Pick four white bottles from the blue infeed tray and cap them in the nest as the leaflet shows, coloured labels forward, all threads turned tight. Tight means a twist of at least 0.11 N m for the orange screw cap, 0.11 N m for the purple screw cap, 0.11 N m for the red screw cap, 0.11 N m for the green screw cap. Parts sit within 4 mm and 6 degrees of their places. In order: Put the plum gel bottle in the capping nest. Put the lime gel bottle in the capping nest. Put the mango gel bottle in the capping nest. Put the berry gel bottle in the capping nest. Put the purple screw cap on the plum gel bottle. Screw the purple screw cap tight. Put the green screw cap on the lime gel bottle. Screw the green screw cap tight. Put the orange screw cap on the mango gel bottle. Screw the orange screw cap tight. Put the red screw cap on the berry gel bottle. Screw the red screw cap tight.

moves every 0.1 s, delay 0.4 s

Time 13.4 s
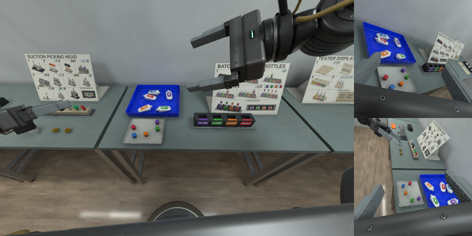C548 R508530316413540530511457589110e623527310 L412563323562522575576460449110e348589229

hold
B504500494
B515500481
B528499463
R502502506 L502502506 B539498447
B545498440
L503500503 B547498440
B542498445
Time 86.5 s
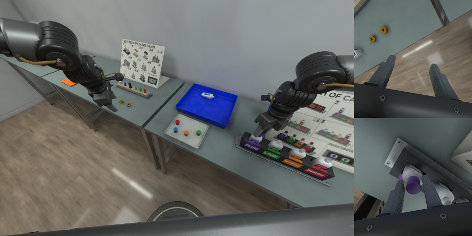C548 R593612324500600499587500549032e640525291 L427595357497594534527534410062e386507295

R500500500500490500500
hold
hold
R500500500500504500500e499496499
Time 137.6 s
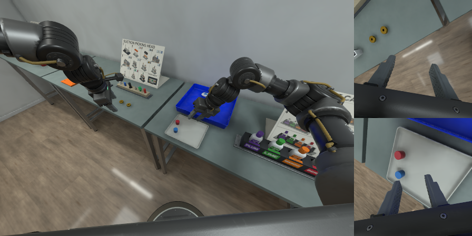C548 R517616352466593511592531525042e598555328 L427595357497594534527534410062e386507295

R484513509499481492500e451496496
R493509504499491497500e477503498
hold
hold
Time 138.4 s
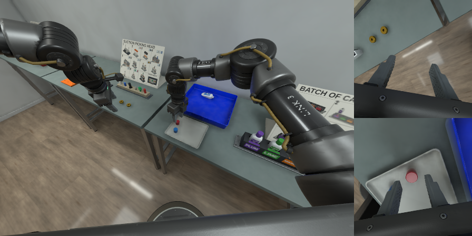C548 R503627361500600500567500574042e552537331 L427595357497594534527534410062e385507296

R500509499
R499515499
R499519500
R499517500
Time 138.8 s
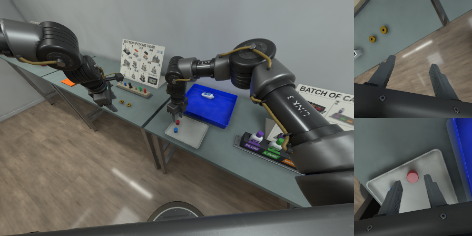C548 R502628361500600500567499574037e552538331 L427595357497594534527534410062e386507296

R500511500
R500505500
hold
hold
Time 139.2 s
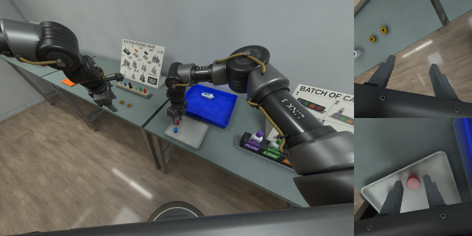C548 R502635361500600500567500574037e551542332 L427595357497594534527534410062e386507295

R500500500500500500463
hold
hold
hold
hold
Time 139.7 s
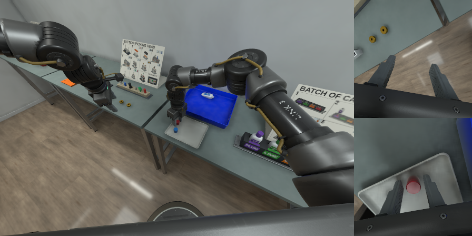C548 R502636361500600500567500574037e551543332 L427595357497594534527534410062e386507296

hold
R501495499
R502490498500499501500
R507482495501498504500
R513476490501497507500
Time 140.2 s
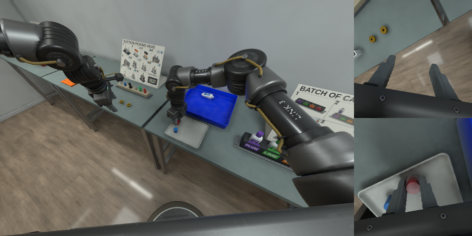C548 R502636361500600500567500574023e551543332 L427595357497594534527534410062e386507296

R522471484503495511500
R530469478504494516500
R536471473506494521500
R539474471507493524500
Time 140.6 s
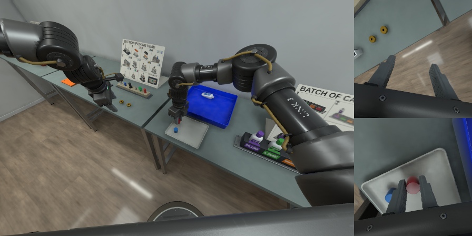C548 R505629359495600502565502576023e560539332 L427595357498594534527534410062e386507295

R541476469508493526500
R542477468509494526500
R542479468510494525500e594525435
R543480469510494523500
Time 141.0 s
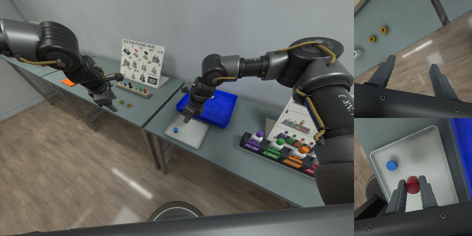C548 R518617349468594509556511582023e598537326 L427595357497594534527534410062e386507296

R544481470509494520500
R546483470509495516500
R547484470509495512500
R548485470508495508500
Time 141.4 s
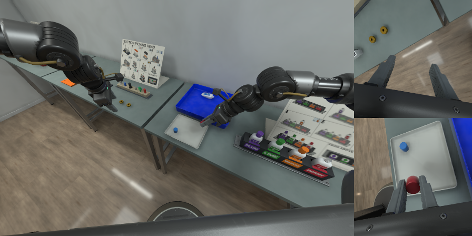C548 R538607334434573518542516589023e637546301 L427595357497594534527534410062e385507296

R550487470507494503500
R552490471506494498500
R553492472505494492500
R553494473503493488500
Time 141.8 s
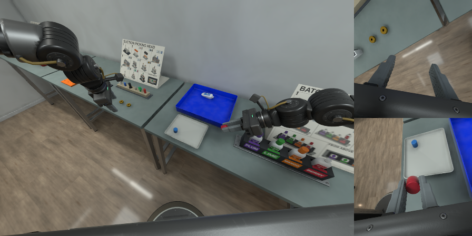C548 R556601324423560521535512593023e656553267 L427595357497594534527534410062e385507296

R556495474501492483500e500504473
R555497477500493481500
R543498483500494483500
R529500489499496487500
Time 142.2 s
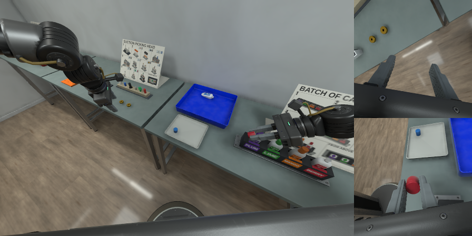C548 R578597311427565520527501596023e660554242 L427595357497594534527534410062e385507296

R521501493498497490500
R520501494498497491500
R520500494499497491500
R520500493500497491500e500488500 Le501500500
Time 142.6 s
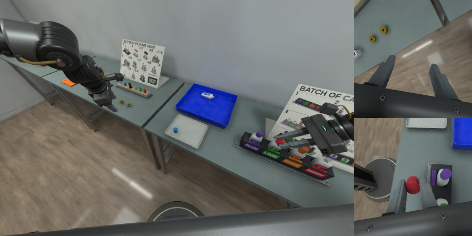C548 R596596304441579516519495598023e660555237 L427595357497594534527534410062e385507296

R519500494499497491500e500480497
R517501494499497492500e499479496
R517501496499497492500e498479498
R517501496499498492500e498480497
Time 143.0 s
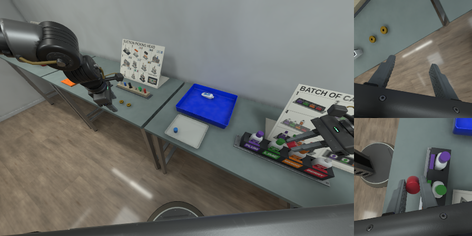C548 R604596301451586513514494599023e660552237 L427595357497594534527534410062e385507295

R517501496499498493500e497480497
R517501496499497493500e498482497
R517501496499497492500e498483498
R524502495499497490500e496480498
